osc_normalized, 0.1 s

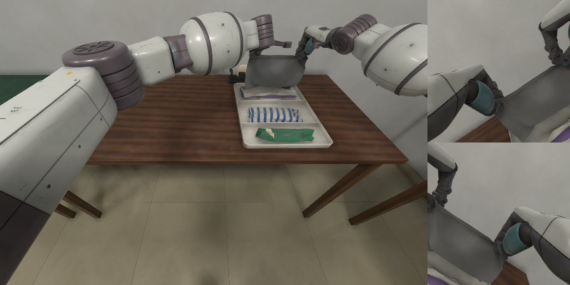R 1030 -389 1028, 50 6 -86, 86 9 51, 0, tips 21 49 154, 25 65 155, 6 61 155. L 1026 -184 1029, 50 -5 -87, -86 9 -50, 0, tips 20 -47 153, 31 -62 155, 6 -60 154. Base. Head 0 49. Camera 232 0 1322, 66 0 -75, 0 -100 0

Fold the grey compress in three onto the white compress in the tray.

[-0.012, 0.003, -0.027, 0.000, 0.000, 0.000, 1.00, 0.000, 0.000, 0.000, 0.000, 0.000, 0.000, 0.000, 0.000, 0.000, -0.017, 0.000, -0.023, 0.000, 0.000, 0.000, 1.00, 0.000, 0.000, 0.000, 0.000, 0.000, 0.000, 0.000, 0.000, 0.000, 0.000, 0.000, 0.000, 0.000, 0.000]
